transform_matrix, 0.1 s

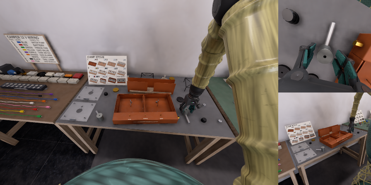R 702 -227 47, 0 0 -100, -26 97 0, 64. Base. Head 13 43. Camera 132 19 692, 72 17 -68, 23 -97 0
matrix: -0.965 -0.262 -0.001 0.702 -0.262 0.965 0.003 -0.227 0.000 0.003 -1.000 0.047; gripper: 0.064
base: 0.000 0.000 0.000
head: 0.233 0.744

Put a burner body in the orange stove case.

matrix: -0.965 -0.262 0.000 0.701 -0.262 0.965 0.003 -0.227 -0.001 0.003 -1.000 0.042
